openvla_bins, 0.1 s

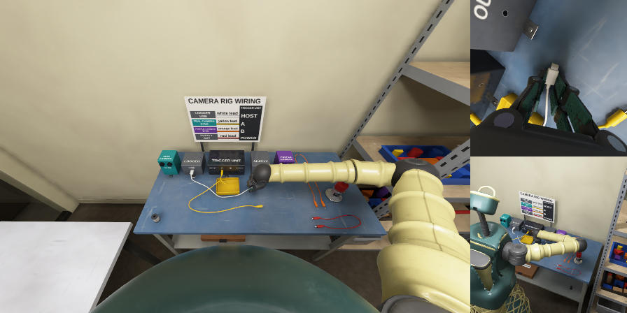R 99 173 888, -11 43 90, 30 87 -39, 19. Base. Camera 780, 0 -70 -72

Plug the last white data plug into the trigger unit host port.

127 127 128 118 131 126 43 128 128 128
